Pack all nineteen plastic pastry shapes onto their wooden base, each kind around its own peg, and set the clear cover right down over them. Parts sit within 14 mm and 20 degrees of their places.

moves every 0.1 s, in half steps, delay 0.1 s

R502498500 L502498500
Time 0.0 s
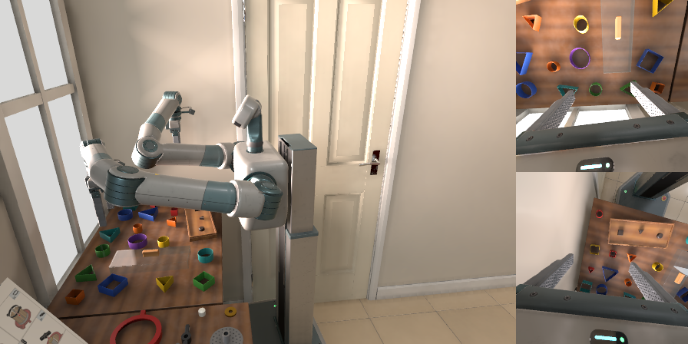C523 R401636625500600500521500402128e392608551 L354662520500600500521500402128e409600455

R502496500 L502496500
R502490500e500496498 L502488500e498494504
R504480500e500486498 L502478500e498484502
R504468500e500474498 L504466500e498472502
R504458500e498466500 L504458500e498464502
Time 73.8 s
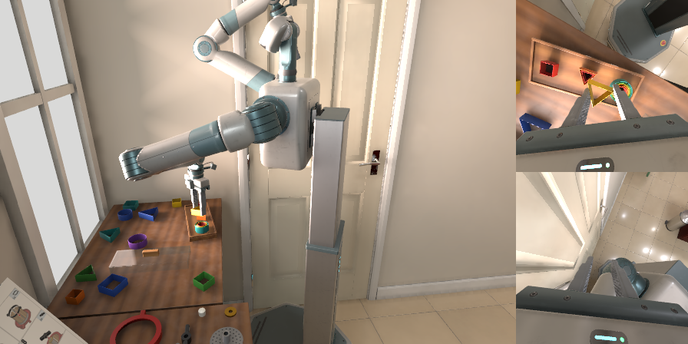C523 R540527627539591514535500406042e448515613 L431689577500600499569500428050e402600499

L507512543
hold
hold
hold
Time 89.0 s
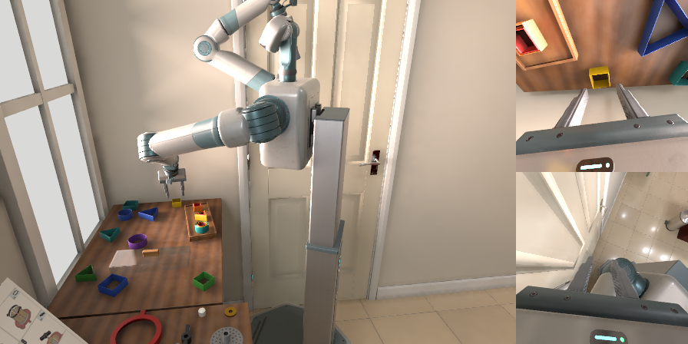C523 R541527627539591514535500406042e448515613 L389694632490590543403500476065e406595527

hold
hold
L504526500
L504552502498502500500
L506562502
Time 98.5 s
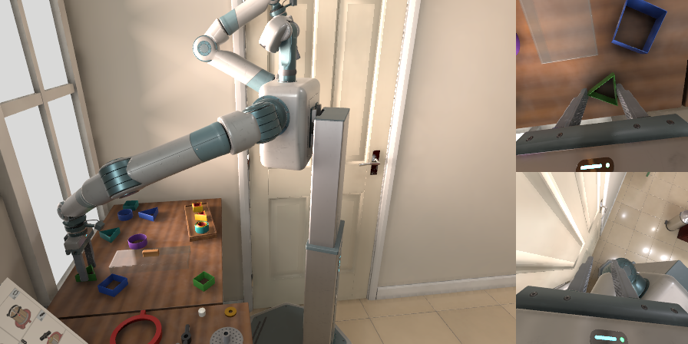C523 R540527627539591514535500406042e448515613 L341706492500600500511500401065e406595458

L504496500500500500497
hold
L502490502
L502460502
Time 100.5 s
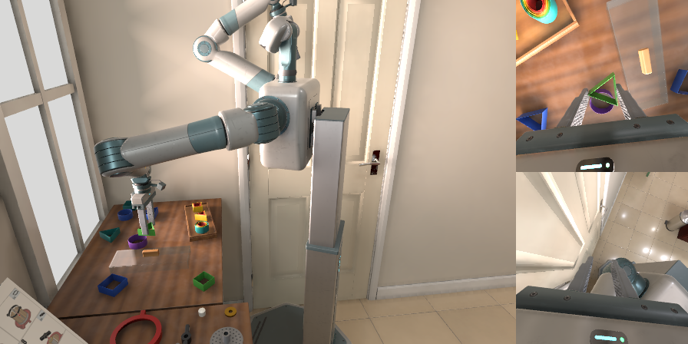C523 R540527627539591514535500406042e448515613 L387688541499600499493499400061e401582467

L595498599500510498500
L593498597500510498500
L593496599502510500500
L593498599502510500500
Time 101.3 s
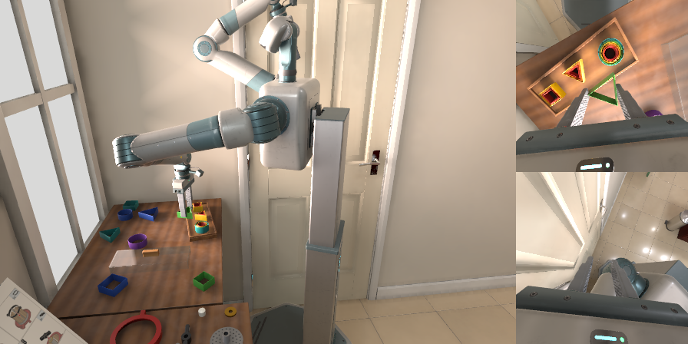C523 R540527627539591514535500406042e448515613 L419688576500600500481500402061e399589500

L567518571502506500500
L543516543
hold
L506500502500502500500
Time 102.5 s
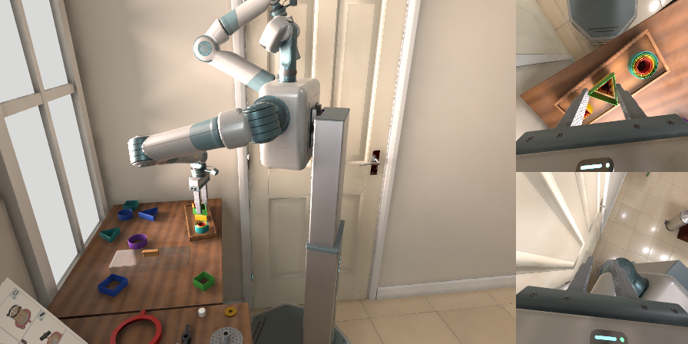C523 R541527627539591514535500406042e448515613 L431693589500600500476500403061e403595516

L500536498
L502528498500500500510
L502516500
L502500500
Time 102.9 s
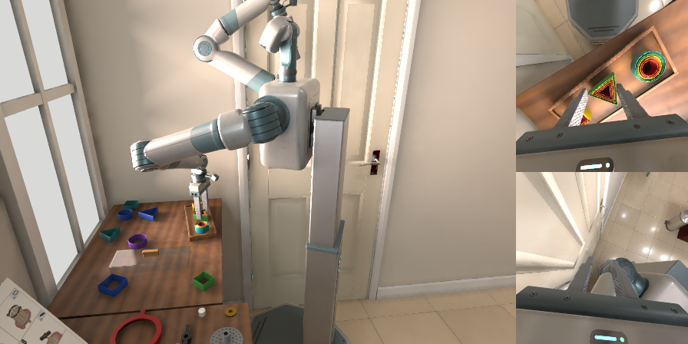C523 R541527627539591514535500406042e448515613 L431700589500600499476499403071e404599516

L502466500
L502432494502498500500
L509424463500488496500
L515440425498478494500
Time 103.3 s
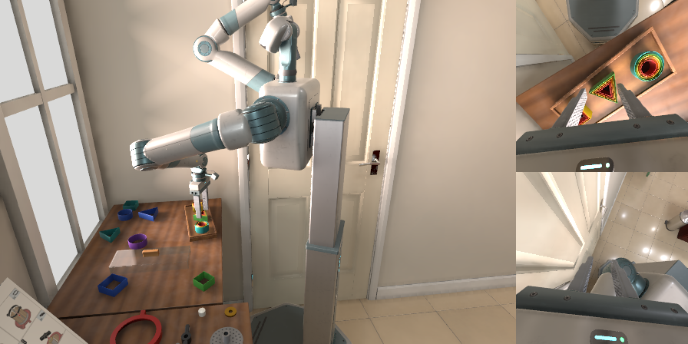C523 R540527627539591514535500406042e448515613 L431696589500600500477500403071e403597515

L521464395499470492500
L524482381499466490500
L525492375499464490500
L525498375499464490500
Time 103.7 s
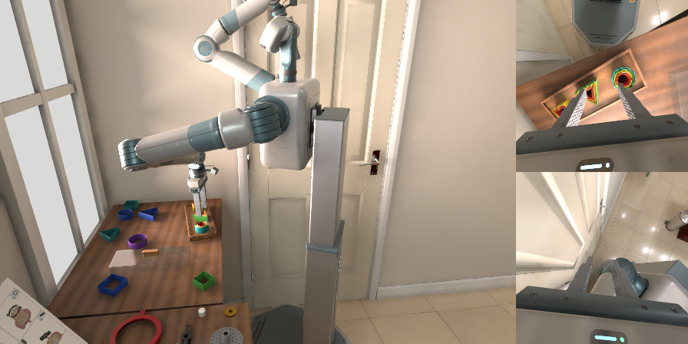C523 R541527627539591514535500406042e448515613 L434688574504600500492501400071e400593500

L527498378499466490500e509500370
L527500380501466490500e517498367
L525498379501466490500
L527500380501466490500
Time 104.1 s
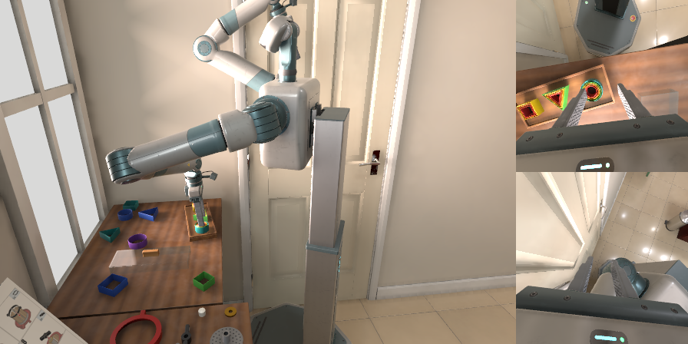C523 R540527627539591514535500406042e447515613 L438688552509600502514501401071e401594476

L525498379501466490500
L525498379501466490500
L524498381503464492500
L526498382503466492500e574476357
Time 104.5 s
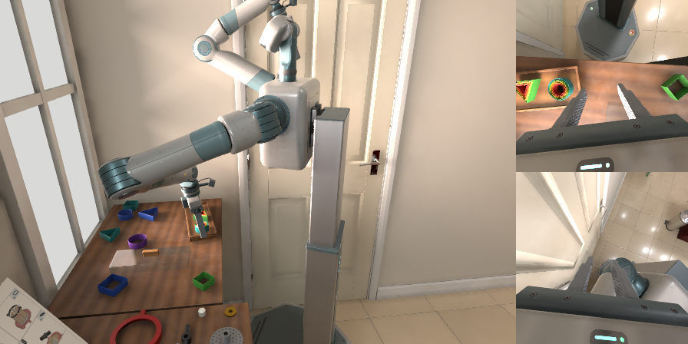C523 R540527627539591514535500406042e447515613 L442688531515599506534500406071e409593450

L526498382505466492500e588470358
L524498381505466492500e598462363
L524498381505464492500
L524500383505464492500
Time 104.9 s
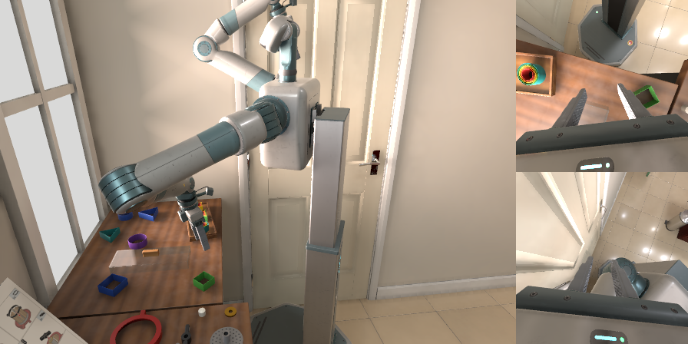C523 R540527627539591514535500406042e447515613 L446688509517598512553501415071e424589424

L524504385505466492500
L522512389505468492500
L519528407504470494500
L513540431504474496500
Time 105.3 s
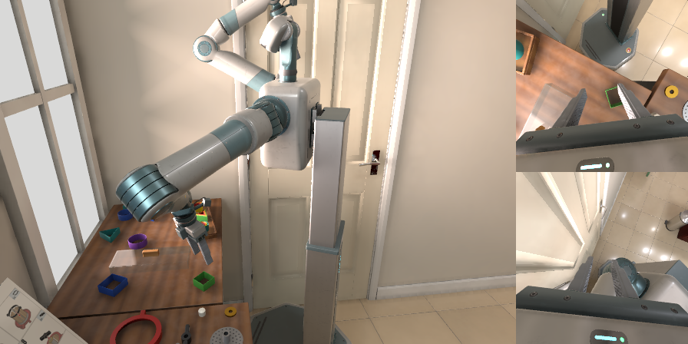C523 R541527626539591514535500406042e447516613 L450689489519596519570500429071e445581404

L509534463502482498500
hold
L502504496500498500500
hold
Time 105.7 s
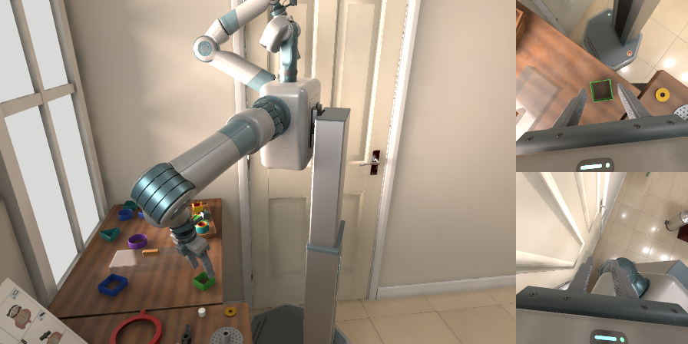C523 R540527627539591514535500406042e447516613 L451694480518596523578500438071e454578398

hold
hold
L502526504500498500500
L499552508500496500500
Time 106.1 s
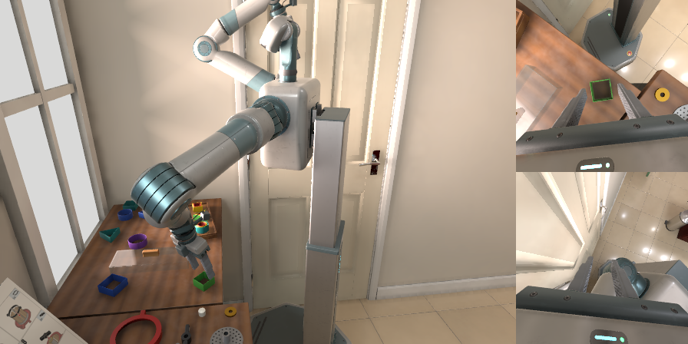C523 R540527627539591514535500406042e447516613 L451695479518596523578500438071e454578398

L499562508
L500550504500496500500
L502528502
hold
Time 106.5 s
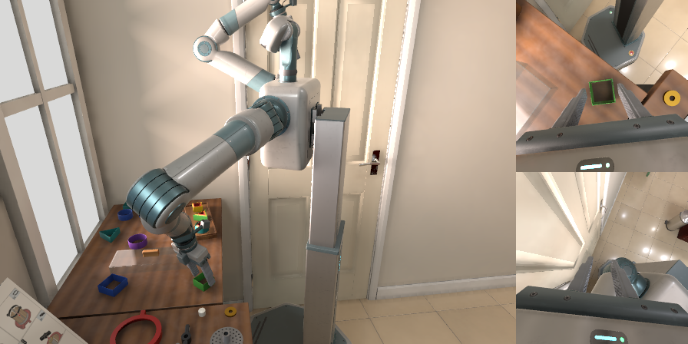C523 R540527627539591514535500406042e447516613 L451704480518595524580500439071e449583402

hold
L504498500500500500479
hold
hold
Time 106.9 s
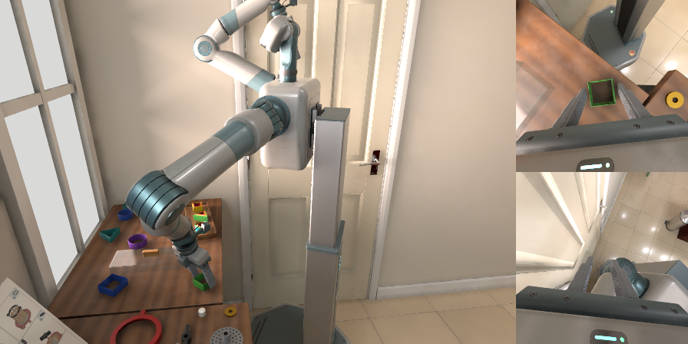C523 R541527627539591514535500406042e447516613 L451705480518595524580500440063e449584402

hold
L502492502
L502462502
L502426506500502500500
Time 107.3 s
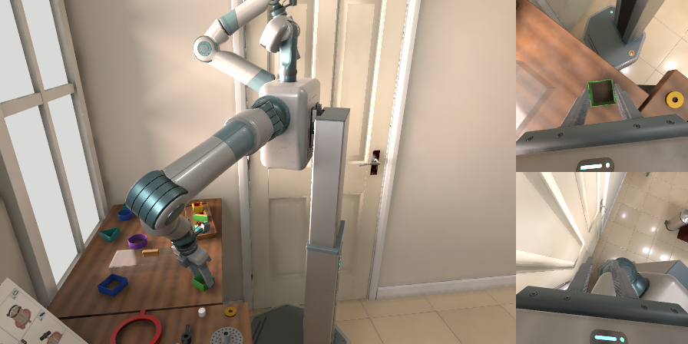C523 R540527627539591514535500406042e447516613 L451705480518595524580500440053e449584402

L496408530500506500500e505466492
L490412561500512500500
L481438595498516500500
L476464617498518500500
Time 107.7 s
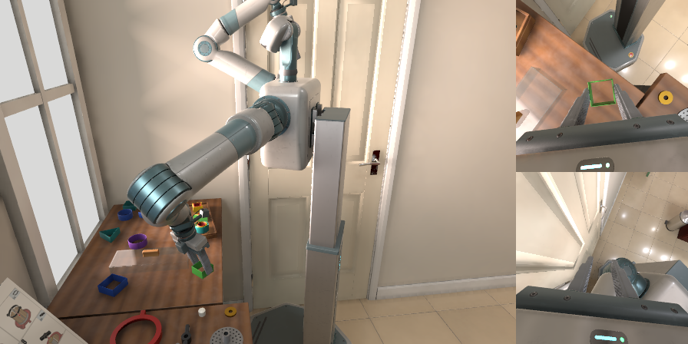C523 R541527626539591515535500406042e447516613 L450692484518595524578500438053e450579400

L473486628500518500500
L473494630500518500500
L475498631502518500500e391538619
L475498631502518502500e397530629
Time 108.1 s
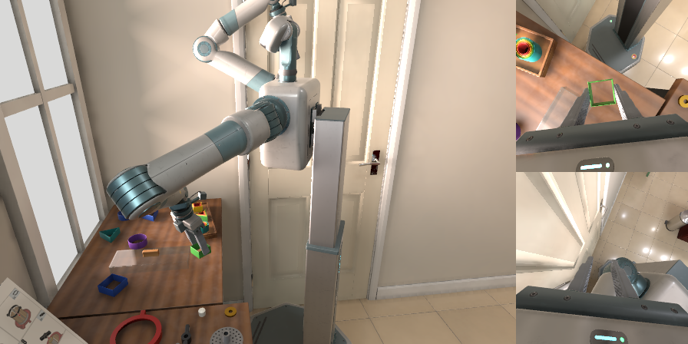C523 R540527627539591514535500406042e447516613 L445688505521596520571499429053e432586416

L475498631502518502500e406526632
L475496631502518502500
L473498630500518500500
L473498630500518500500
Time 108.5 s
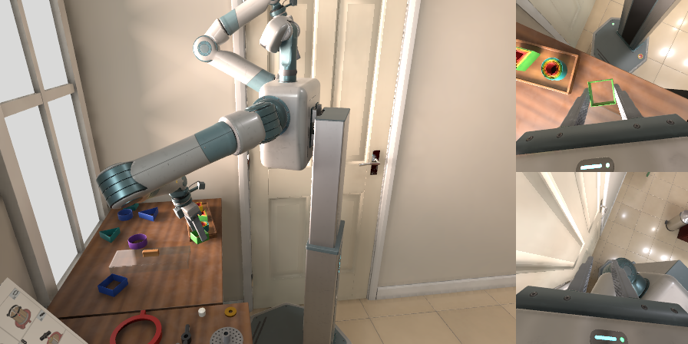C523 R540527627539591515535500406042e447516613 L440688528523595518562500422053e415591438

L473498630500518500500
L475498631502516502500
L473496630502516502500e464506636
L473496630502516502500e470500634
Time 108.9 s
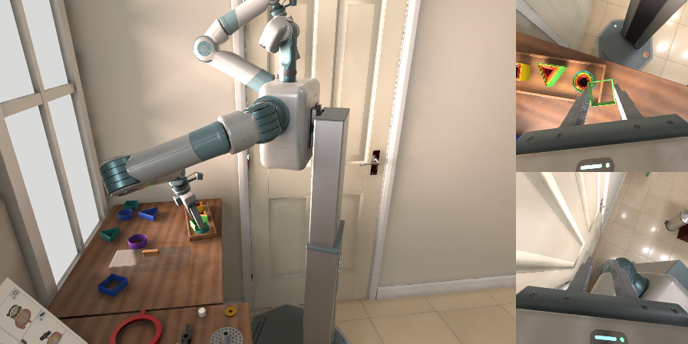C523 R540527627539591514535500406042e447515613 L435688551526595515553499415053e405594462

L473496630500518502500
L473498630500518502500
L473498628502518500500
L473498628502516500500
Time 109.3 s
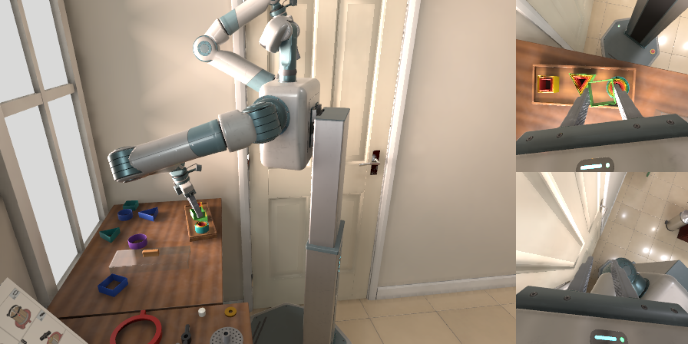C523 R540527627539591515535500406042e447515613 L430688574527596512544499410053e400595486

L473500628502516502500
L473502626502516502500
L476512613502516502500
L482518591502514502500
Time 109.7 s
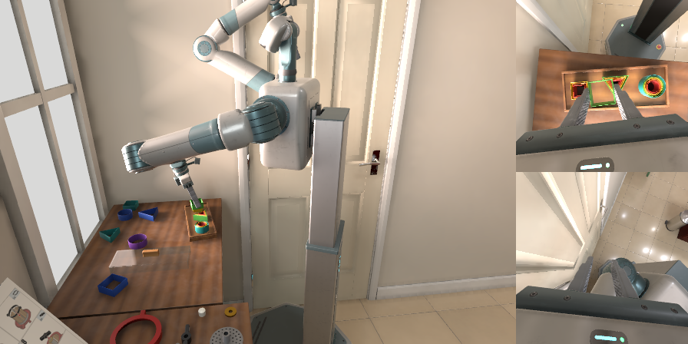C523 R540527627539591514535500406042e448515613 L425688597529595510534499406053e402597509

L490518555
hold
hold
hold
